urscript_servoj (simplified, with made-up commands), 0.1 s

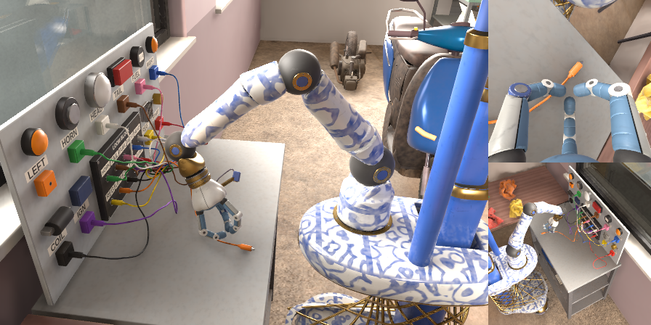R joints -22 34 -12 98 23 78 -99, 407 157 41, -49 19 -85, -8 96 26, 15, tips 0 -16 133, 13 8 133, -13 8 133. Torso joints 420. Base. Camera 264 972 742, 11 -85 -51, -99 -13 1
servoj([-0.3850, 0.5900, -0.2095, 1.7122, 0.4026, 1.3614, -1.7202])
rq_move(228)
set_thumb([0.000, -0.016, 0.133])
set_index([0.013, 0.008, 0.133])
set_middle([-0.013, 0.008, 0.133])
set_torso([0.420])
set_base([0.000, 0.000, 0.0000])

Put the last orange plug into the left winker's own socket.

servoj([-0.3913, 0.5830, -0.2049, 1.7473, 0.4066, 1.3319, -1.7224])
rq_move(227)
set_thumb([0.000, -0.015, 0.133])
set_index([0.014, 0.008, 0.133])
set_middle([-0.013, 0.007, 0.133])
set_base([0.000, 0.000, 0.0003])
